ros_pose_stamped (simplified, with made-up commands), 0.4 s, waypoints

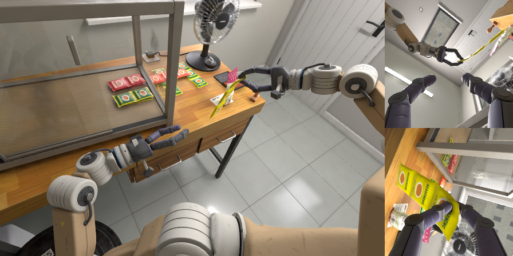R 542 181 285, 33 83 -45, 8 45 89, 0, tips 0 -4 146, 0 12 149. L 302 349 239, 64 -76 14, 66 45 -60, 40, tips 0 29 146, 0 -28 147. Camera -53 314 674, 65 0 -76, 17 -98 14
right_pose: {position: {x: 0.5423, y: 0.1813, z: 0.2854}, orientation: {x: 0.124, y: 0.844, z: 0.507, w: 0.123}}
right_gripper: {position: 0.0000}
right_thumb: {thumb_x: 0.0000, thumb_y: -0.0037, thumb_z: 0.1462}
right_index: {index_x: 0.0000, index_y: 0.0116, index_z: 0.1494}
left_pose: {position: {x: 0.3015, y: 0.3491, z: 0.2390}, orientation: {x: 0.071, y: 0.652, z: -0.521, w: 0.546}}
left_gripper: {position: 0.0398}
left_thumb: {thumb_x: 0.0000, thumb_y: 0.0285, thumb_z: 0.1458}
left_index: {index_x: 0.0000, index_y: -0.0279, index_z: 0.1466}

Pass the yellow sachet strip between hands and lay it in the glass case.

right_pose: {position: {x: 0.5426, y: 0.1817, z: 0.3349}, orientation: {x: 0.124, y: 0.844, z: 0.507, w: 0.124}}
right_thumb: {thumb_x: 0.0000, thumb_y: 0.0107, thumb_z: 0.1391}
right_index: {index_x: 0.0000, index_y: -0.0157, index_z: 0.1353}
left_pose: {position: {x: 0.3017, y: 0.3491, z: 0.2880}, orientation: {x: 0.071, y: 0.652, z: -0.521, w: 0.546}}
left_gripper: {position: 0.0403}
left_thumb: {thumb_x: 0.0000, thumb_y: 0.0288, thumb_z: 0.1458}
